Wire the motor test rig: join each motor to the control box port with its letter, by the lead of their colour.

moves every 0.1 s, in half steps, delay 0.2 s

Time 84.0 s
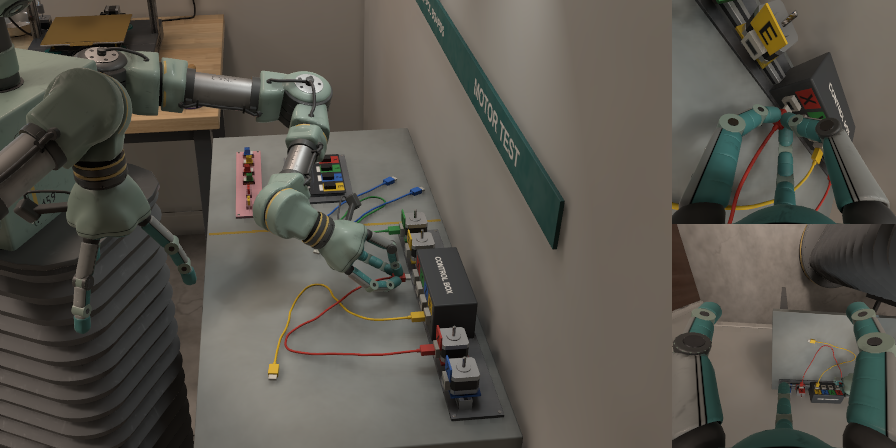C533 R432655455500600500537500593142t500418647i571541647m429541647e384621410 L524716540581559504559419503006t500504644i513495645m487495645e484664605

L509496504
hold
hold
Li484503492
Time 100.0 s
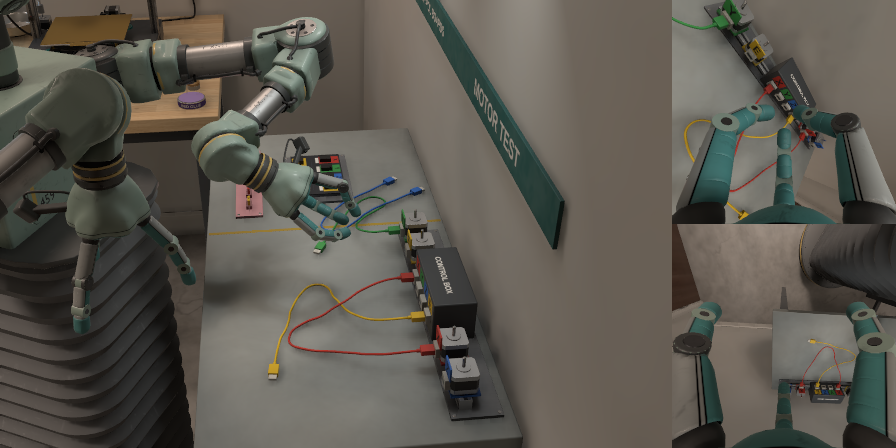C533 R432655455500600500537500593142t500418647i571541647m429541647e384621410 L502687537581558504558419503026t500521647i518490647m482490647e485635595

hold
B500501500
B496509500
B489522500
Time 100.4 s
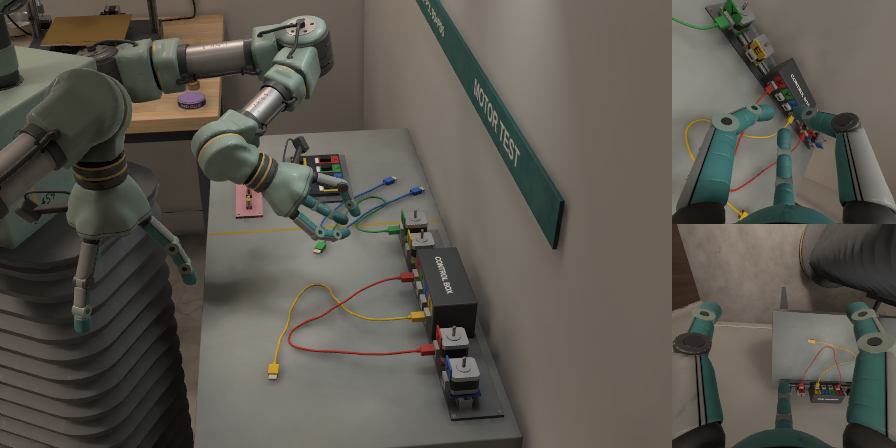C533 R432655455500600500537500593142t500418647i571541647m429541647e384621410 L502687537581558505558419503026t500521647i518490647m482490647e485634595

B482536500
B479545500
B479545500
B482537500
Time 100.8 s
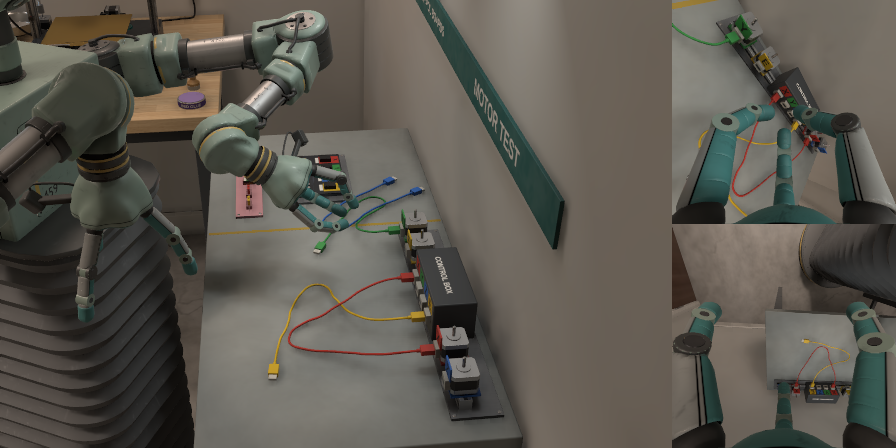C533 R431656461500600501537499593142t500418647i571541647m429541647e384621418 L502687544581558505558419502026t500521647i518490647m482490647e485634604

B489522500
hold
hold
hold
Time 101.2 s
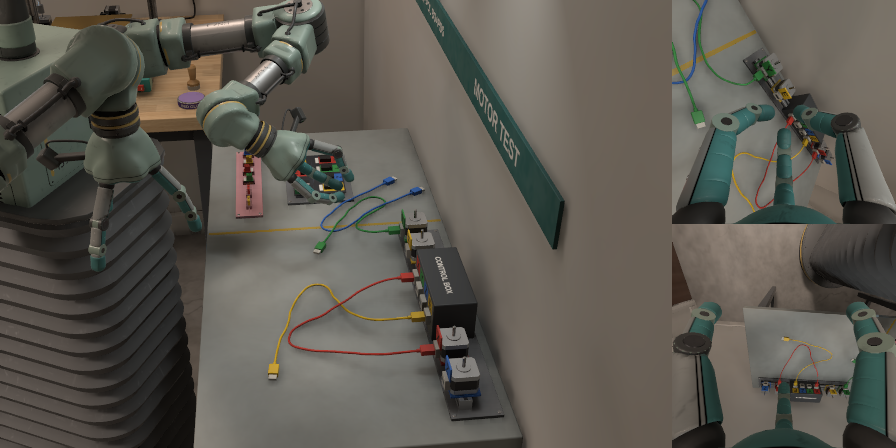C533 R430654484500600499537501593142t500418647i571541647m429541647e382621435 L501687566581558504558419504026t500521647i518490647m482490647e484634620

hold
hold
hold
hold
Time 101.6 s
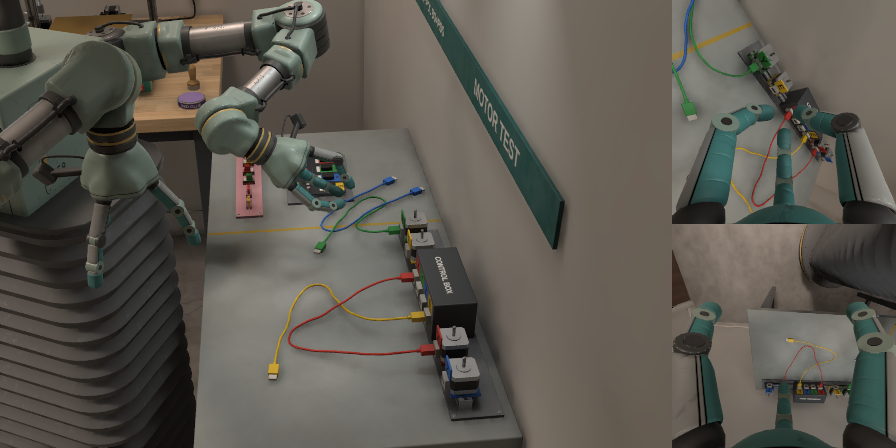C533 R430656478500600501537499593142t500418647i571541647m429541647e382621434 L501687561581558505558419503026t500521647i518490647m482490647e484634619

hold
hold
hold
hold
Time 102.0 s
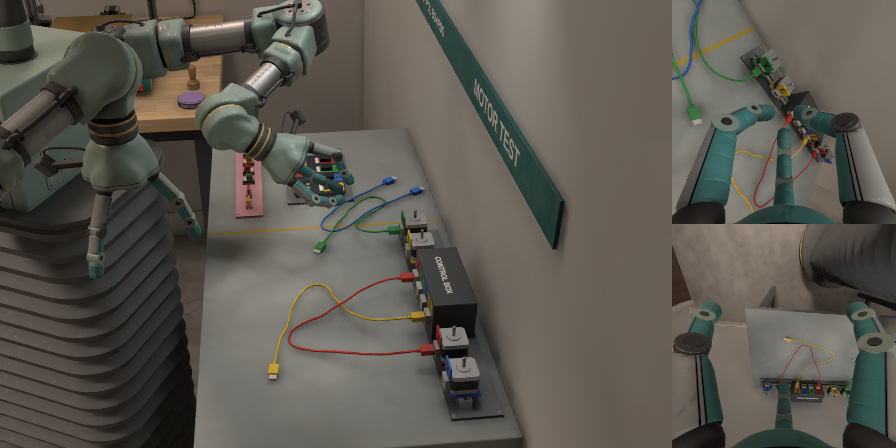C533 R430655481500600500537500593142t500418647i571541647m429541647e382621435 L501687563581558504558419503026t500521647i518490647m482490647e484634620

hold
hold
L501492516498494501500
L506488529498488504500
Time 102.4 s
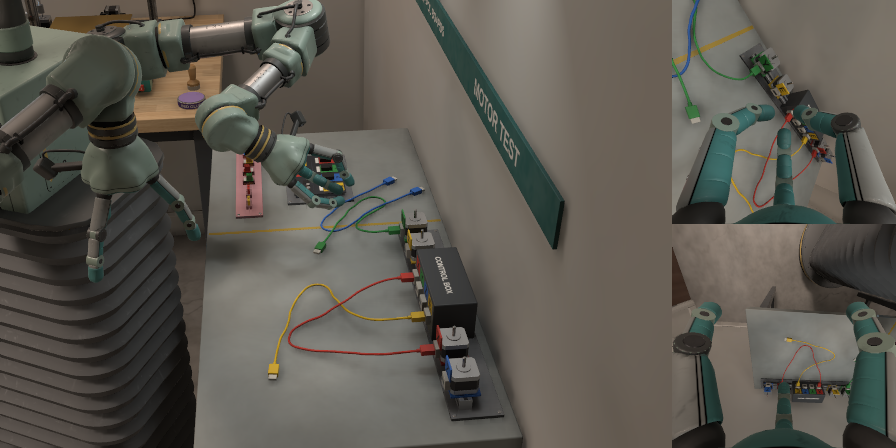C533 R430655480500600500537500593142t500418647i571541647m429541647e382621435 L501687562581558505558419503026t500521647i518490647m482490647e484634620

L520494558497476507500
L534508585495468508500
L544526605495466508500e495532583
L549536613497466507500
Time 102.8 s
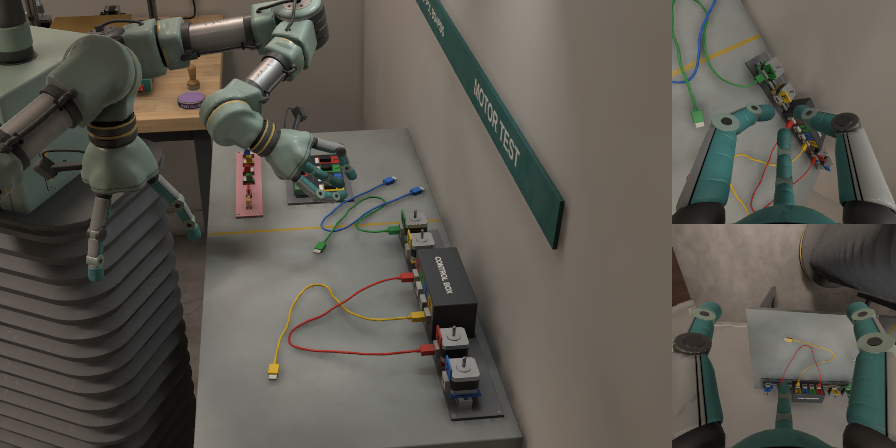C533 R430655480500600500537500593142t500418647i571541647m429541647e382621435 L502686566580560508559420507026t500521647i518490647m482490647e483632622

L552546614497468507500
L553548611498470504500
L552552609498472504500
L552552607499474503500
